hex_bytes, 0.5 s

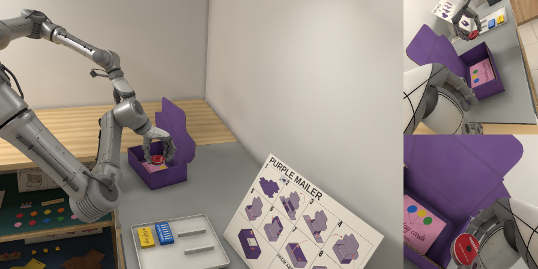R -136 682 1243, -1 100 0, 83 1 55, 48, tips 13 19 134, 25 83 135, 6 83 135, -11 77 131. L -312 641 1560, 0 100 0, -72 0 70, 28, tips 15 -28 134, 25 -73 135, 7 -73 135, -11 -73 132. Base. Camera 817, 1 43 91, 100 -3 0

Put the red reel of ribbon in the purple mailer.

A9EA349E17F67FC884AE78008008008008008008008008008008008007FE804802800800800B99800800800800800800800800800800800800800800800
